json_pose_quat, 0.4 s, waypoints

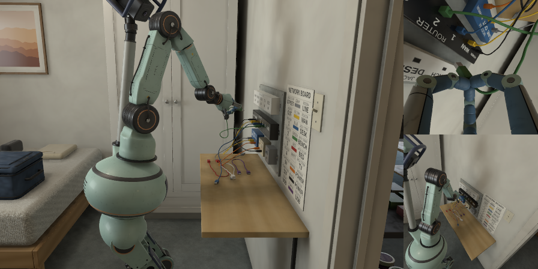R 489 213 1122, 82 45 -36, -50 87 -5, 1, tips 0 -9 131, 9 1 133, -6 1 134. Base. Camera -144 -1226 1344, 29 93 -23, 96 -30 1
{"arm": {"position": [0.489, 0.213, 1.122], "rotation": [0.551, -0.227, 0.793, 0.124], "gripper": 0.001, "thumb": [0.000, -0.009, 0.131], "index": [0.009, 0.001, 0.133], "middle": [-0.006, 0.001, 0.134]}, "base": [0.000, 0.000, 0.000]}

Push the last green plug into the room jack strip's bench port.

{"arm": {"position": [0.541, 0.248, 1.147], "rotation": [0.713, -0.187, 0.662, 0.134], "gripper": 0.005, "thumb": [0.000, 0.001, 0.123], "index": [-0.009, -0.005, 0.118], "middle": [0.015, -0.008, 0.115]}}
